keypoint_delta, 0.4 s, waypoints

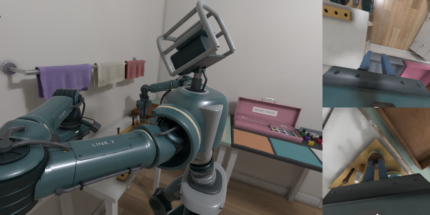R -89 511 1139, -1 100 0, 79 1 61, 13. L -260 380 444, -1 100 1, -38 0 -93, 30. Base. Camera 586, 4 36 93, 99 -10 0

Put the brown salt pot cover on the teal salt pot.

R500504500504500503496500497 L500500500 B500500500
